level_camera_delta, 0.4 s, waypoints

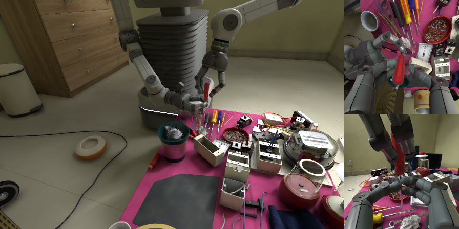R 127 356 598, 88 0 -48, -48 0 -88, 0, tips 0 -10 129, 12 6 130, -12 6 130. L 119 292 599, -23 96 -14, 76 9 -64, 24, tips 0 22 145, 12 -19 146, -12 -19 146. Camera 750, -2 55 84, 100 4 0

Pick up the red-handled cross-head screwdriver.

R500500500t500507496i500493496m500495497 L502498502523501484505t500502501i500496501m500496501
